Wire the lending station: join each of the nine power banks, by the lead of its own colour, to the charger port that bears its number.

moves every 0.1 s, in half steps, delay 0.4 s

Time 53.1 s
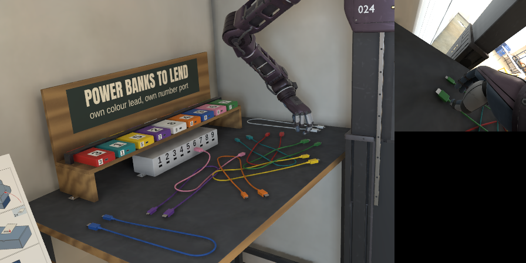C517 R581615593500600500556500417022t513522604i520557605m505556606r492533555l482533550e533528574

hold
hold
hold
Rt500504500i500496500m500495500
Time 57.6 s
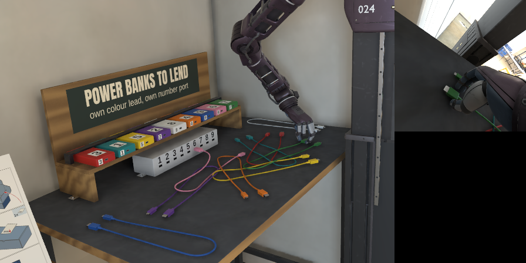C517 R582622593501600500561500420023t513521604i520557605m505557605r492533555l482533550e536532573

Rt500503499m500498499r499501500
Rt500504500i500497500m500495500
hold
Ri500497501m500496501
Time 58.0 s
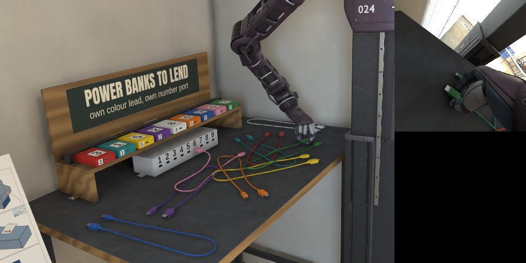C517 R582622594500600500563500422023t513521604i520557605m505557605r492533555l482533550e536532573

Rt500503500i500497500m500495500
Ri500496500m500495500
Rt500499500i500495500m500499500
hold
Rt500501500i500499500m500498499
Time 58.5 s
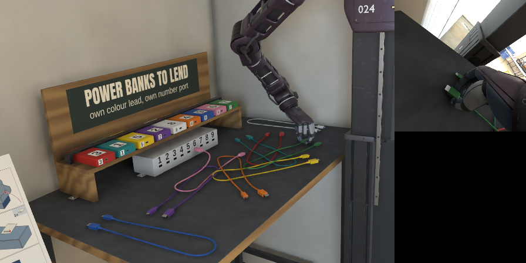C517 R582622594500600500563500422016t513525604i520555605m505552605r491534555l482533550e536532573

Rt501510498i500498499m500494498r500500499l500500499
Rt502519494i499495497m500491496r500500497l501500498
Rt502523491i499491496m499489495
Rl501500498
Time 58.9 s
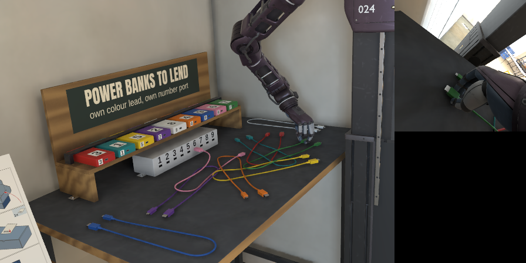C517 R582622594500600500563500422014t513524604i520551606m505551606r491534555l482533550e536532573

Rt501517494r500500498l501500498
Rt501513496i498493498m500494497r500500498
Rr500500498l500500498
Ri498492498m501493497r500500498l500500498
